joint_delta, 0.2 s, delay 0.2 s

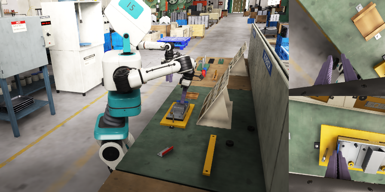R joints 102 -5 -110 71 -61 74 93, 421 94 50, -16 7 -98, -41 -91 0, 2. L joints 129 76 -123 116 -80 91 -107, 377 372 117, 0 0 -100, 58 -81 0, 26. Torso joints 345. Base. Camera 82 -1355 668, 5 93 -36, 100 -7 -3

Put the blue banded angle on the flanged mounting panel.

R499500499500499499500511 B500500500
